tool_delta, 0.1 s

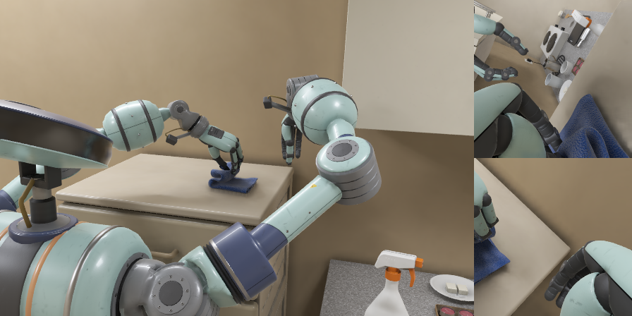R 139 278 1137, 0 100 5, 1 -5 100, 28, tips 15 25 125, 21 68 126, 4 68 125, -12 69 121. L -12 335 1211, 25 88 41, -93 11 34, 1, tips 16 -37 125, 20 -55 126, 3 -53 127, -13 -47 121. Camera 1617, 0 24 97, 100 -2 0

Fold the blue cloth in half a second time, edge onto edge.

R500500500500500500501t500500500i500500500 L506488512500500500499t502480492i499512496m501508496r500500500
